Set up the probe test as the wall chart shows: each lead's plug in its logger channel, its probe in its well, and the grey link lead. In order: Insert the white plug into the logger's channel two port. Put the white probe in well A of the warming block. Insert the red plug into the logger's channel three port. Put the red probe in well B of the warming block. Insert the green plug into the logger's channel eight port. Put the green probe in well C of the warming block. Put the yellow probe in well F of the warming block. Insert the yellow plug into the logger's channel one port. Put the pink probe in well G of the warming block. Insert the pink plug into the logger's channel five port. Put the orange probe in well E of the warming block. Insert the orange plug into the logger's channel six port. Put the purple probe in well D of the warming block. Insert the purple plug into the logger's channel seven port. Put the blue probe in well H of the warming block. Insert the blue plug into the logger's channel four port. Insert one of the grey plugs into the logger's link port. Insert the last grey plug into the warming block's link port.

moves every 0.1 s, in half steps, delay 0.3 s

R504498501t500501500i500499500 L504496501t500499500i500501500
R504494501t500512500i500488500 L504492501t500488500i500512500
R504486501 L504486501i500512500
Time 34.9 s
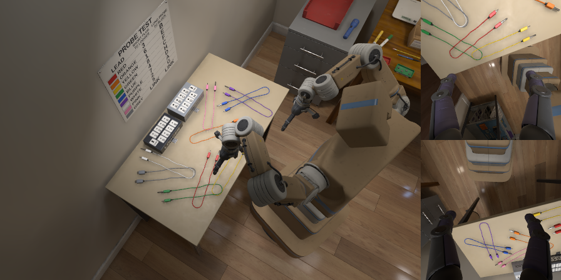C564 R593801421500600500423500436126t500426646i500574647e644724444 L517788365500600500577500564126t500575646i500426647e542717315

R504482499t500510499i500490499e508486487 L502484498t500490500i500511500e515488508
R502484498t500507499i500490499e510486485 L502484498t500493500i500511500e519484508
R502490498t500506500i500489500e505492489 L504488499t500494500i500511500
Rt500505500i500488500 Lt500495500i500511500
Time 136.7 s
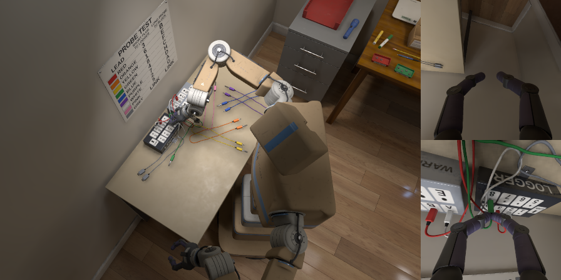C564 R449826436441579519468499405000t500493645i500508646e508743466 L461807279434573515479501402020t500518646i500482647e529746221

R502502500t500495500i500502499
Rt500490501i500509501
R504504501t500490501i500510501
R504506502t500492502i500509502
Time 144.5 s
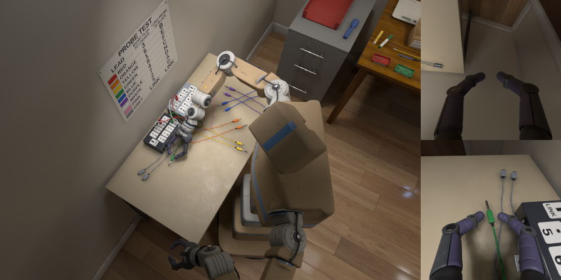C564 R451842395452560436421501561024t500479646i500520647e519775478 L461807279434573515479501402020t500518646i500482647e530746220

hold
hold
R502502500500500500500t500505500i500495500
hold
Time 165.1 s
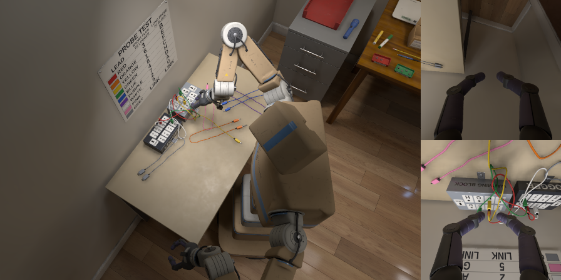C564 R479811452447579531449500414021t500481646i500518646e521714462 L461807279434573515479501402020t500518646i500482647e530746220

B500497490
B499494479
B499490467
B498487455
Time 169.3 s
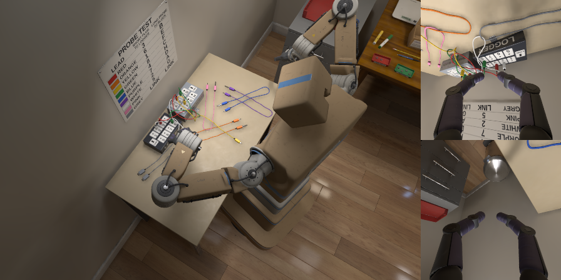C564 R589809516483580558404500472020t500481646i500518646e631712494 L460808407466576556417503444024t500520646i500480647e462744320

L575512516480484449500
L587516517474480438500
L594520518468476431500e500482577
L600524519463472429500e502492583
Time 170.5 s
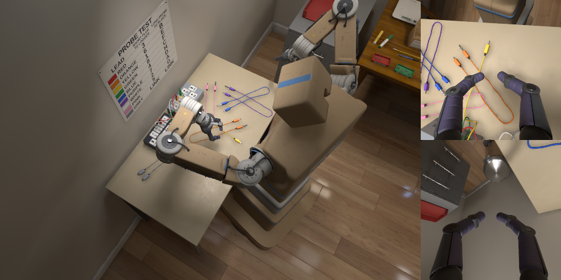C564 R589809517483580558404500472020t500481646i500518646e631712493 L511823415552585500474515405024t500520646i500480647e462745361

L520524501
L506512499
hold
L500498498500500500500
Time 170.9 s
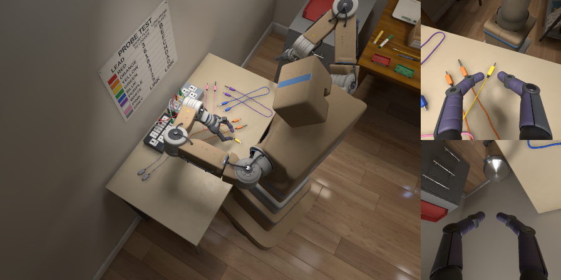C564 R589809517483580558404500472020t500481646i500518646e631712493 L523832417570571489485499401024t500520646i500480647e466759373

hold
hold
hold
hold
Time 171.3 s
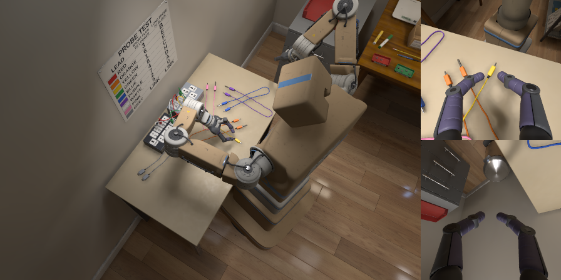C564 R589809517483580558404500472020t500481646i500518646e631712493 L523833417570571489485499401024t500520646i500480647e466760373

L499498496
hold
hold
L501498496
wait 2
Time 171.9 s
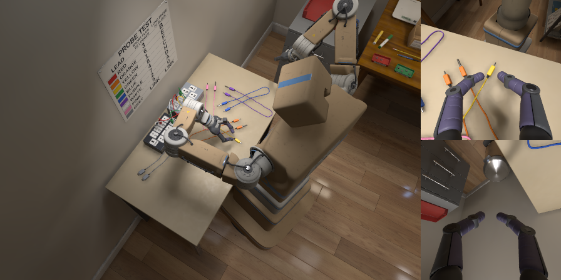C564 R589809517483580558404500472020t500481646i500518646e631712493 L523833417570571489485499401024t500520646i500480647e466760373

L508510499500510500500e515494524
L518522498500520500500
L528532500500530500500
L531536498500534500500
L522536499502526500500
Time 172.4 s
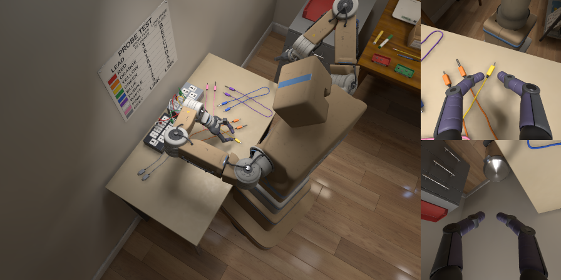C564 R589809516483580558404500472020t500481646i500518646e631712493 L523834417569571487482499402024t500520646i500480647e467760374

L512532498502514502500
L504522497
L501512496
L500506498
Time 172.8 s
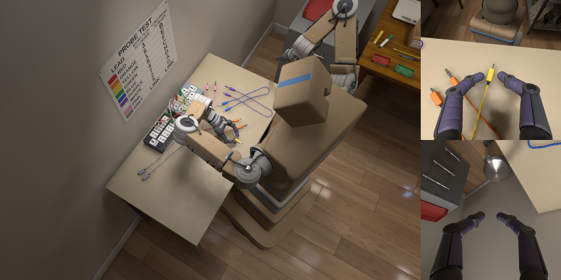C564 R589809517483580558404500472020t500481646i500518646e630712493 L528841417566570473462500407024t500520646i500480647e475761387

hold
hold
Lt500496500i500504500
hold
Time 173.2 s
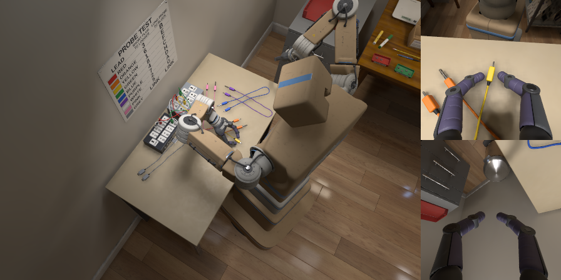C564 R589809517483580558404500472020t500481646i500518646e631712494 L529845417565571471460500408024t500521646i500480646e477763388

Lt500495500i500505500
Lt500495500i500505500
Li500505500
Lt500495500i500505500
Lt500495500i500505500
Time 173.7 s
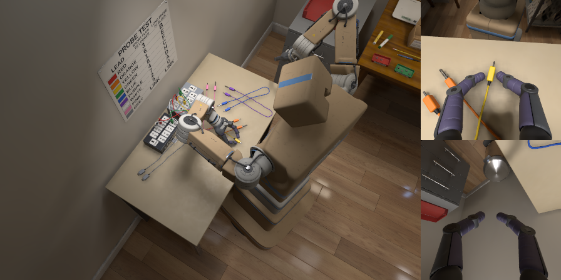C564 R589809517483580558404500472020t500481646i500518646e631712494 L529845417565571472460500408019t500518646i500482647e477763388

Lt500495500i500506500
Li500503500
Lt500490496i500514494
Lt500481490i500527485
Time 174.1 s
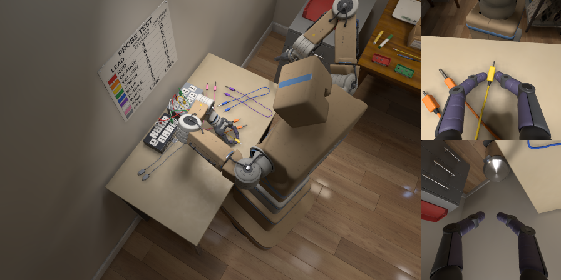C564 R589809517483580558404500472020t500481646i500518646e631712494 L529845417565571471460499408011t500514646i500486647e477763388

Lt500474485i500535477
Li500533479
Li500534479
hold
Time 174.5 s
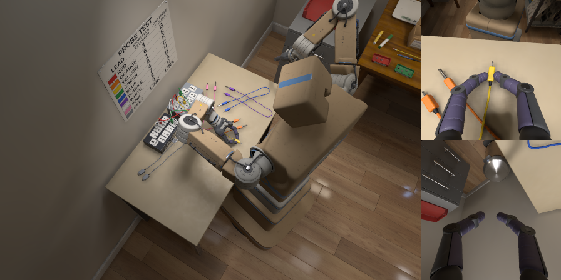C564 R589809517483580558404500472020t500481646i500518646e631712494 L529845417564571471460499408007t500512646i500489646e477763388

hold
L500482498
L495460493
L480434485507500505500t500478488i500531482
L460420479519500510500t500484492i500523489
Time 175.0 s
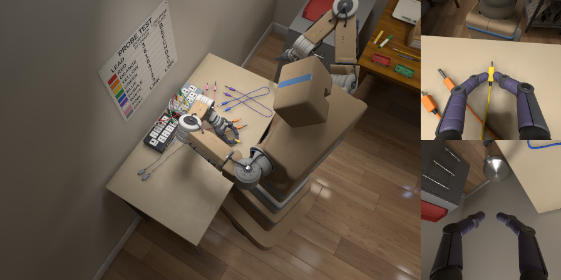C564 R589809517483580558404500472020t500481646i500518646e631712494 L529845416564571471460499408005t500511645i500489646e477763389

L439416474534500520500t500487494i500517492e447424409
L425424470543500528500t500485493i500521490e450424389
L411432473546498532500t500482491i500525487e459432378
L402442477544498536500t500480490i500529484
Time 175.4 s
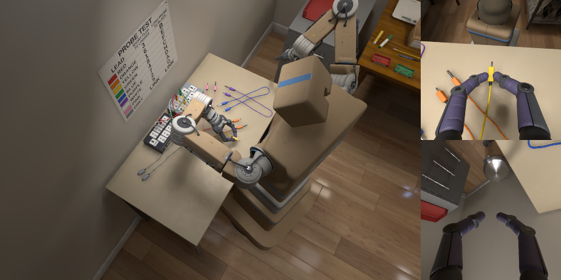C564 R589809517483580558404500472020t500481646i500518646e631712494 L524833415561575476460504408006t500511646i500489646e471755381

L395450485539498541500t500486493i500521490
L392458490535498543500t500487495i500518492
L390464496533496542500t500485493i500522489
L389470502529496544500t500482491i500525487
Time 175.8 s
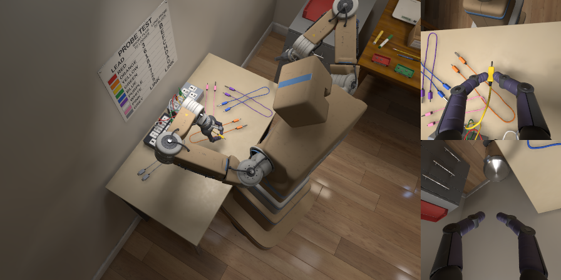C564 R589809516483580558404500472020t500481646i500518646e631712494 L505820411542590504458524412006t500511645i500489646e462741356

L388476506524494545500t500480489i500528484
L390480510520492545500t500477488i500531482e504494470
L388484512517492544500t500476487i500534479
L389488514515490544500
